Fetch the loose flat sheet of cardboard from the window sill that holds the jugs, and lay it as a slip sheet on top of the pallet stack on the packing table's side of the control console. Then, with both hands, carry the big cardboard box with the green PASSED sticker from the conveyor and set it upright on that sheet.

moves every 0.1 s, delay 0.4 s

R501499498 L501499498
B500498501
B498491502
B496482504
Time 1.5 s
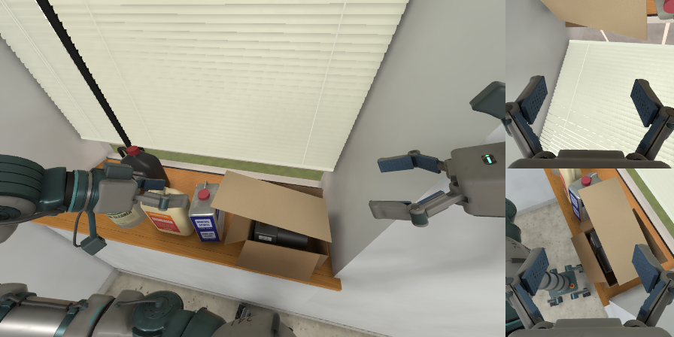C543 R554548297436562545556498583096e631579253 L461570312560563549425524561096e372587264 E520543

L505497495 B495474507
B494466510
B492458512
B491451513
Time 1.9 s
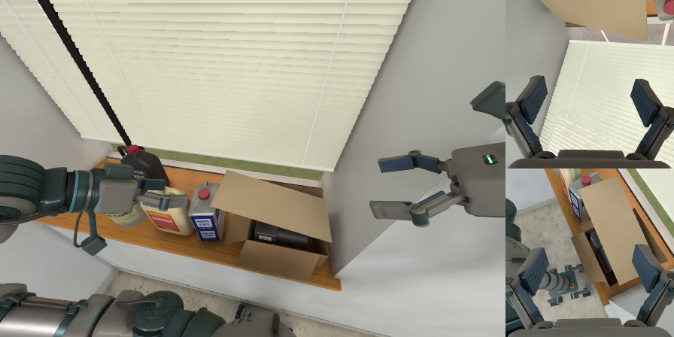C543 R555548297436562545556498583096e633579252 L461570312560563548425525561096e373587263 E520543

B490446514
B489441516
B488438517
B488435518
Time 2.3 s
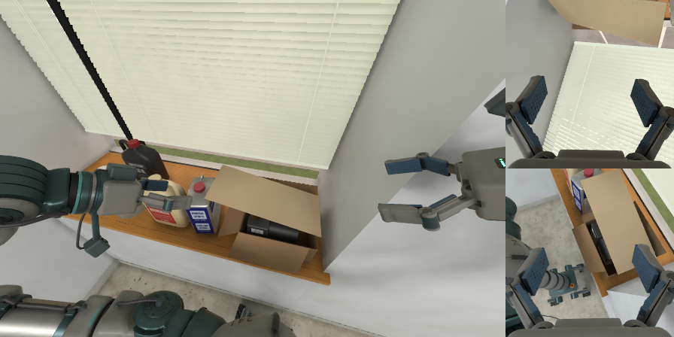C543 R557548296436562545556498583096e634580251 L464570311560563548425525561096e374585263 E520543

B488433519
B487432519
B487432518
B488434518
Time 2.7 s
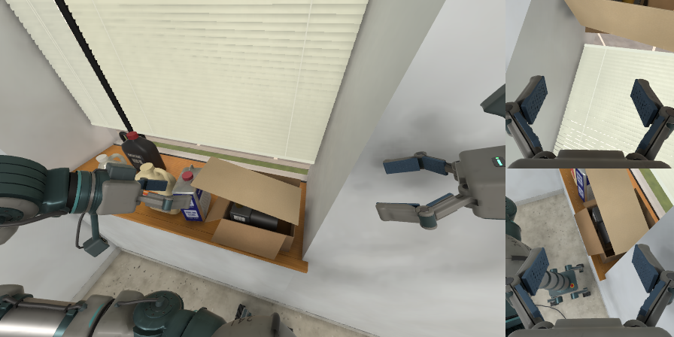C543 R556548296436562545556498583096e630580252 L462570312560564549425524561096e371585265 E520543

B488436518
B489440516
B490445515
B491452513
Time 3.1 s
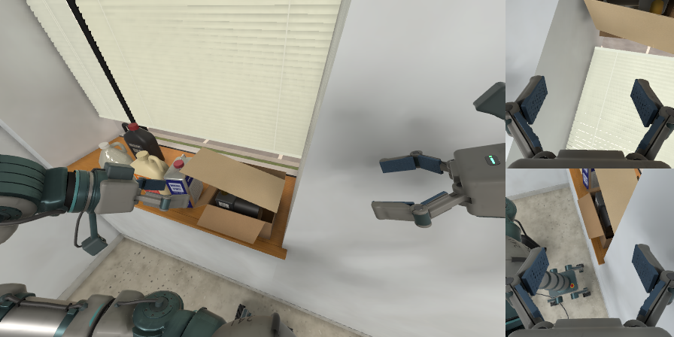C543 R555548297436562545556498583096e629579254 L461570312560563549425525561096e370587266 E520543

B492459511
B493466509
B495473508
B497481505
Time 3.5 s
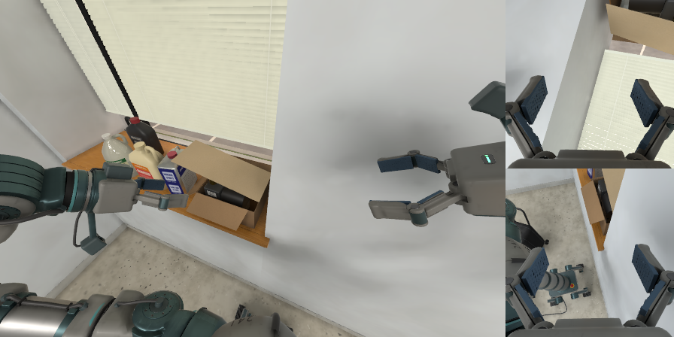C543 R554548297436562545556498583096e627579255 L460570312560563549425524561096e368587267 E520543

B498490503
hold
hold
hold
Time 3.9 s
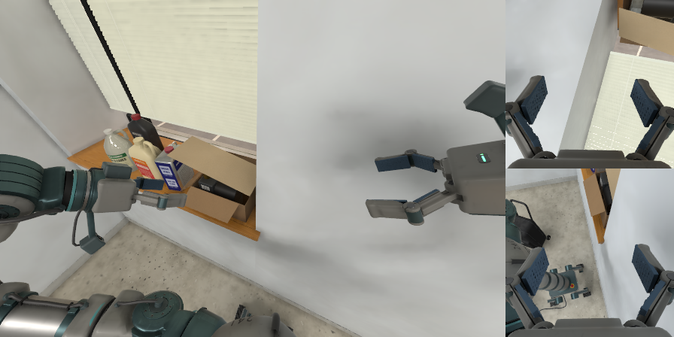C543 R553548298436561545556498583096e627578255 L459570313560564549425524561096e368588267 E520543

hold
hold
hold
hold
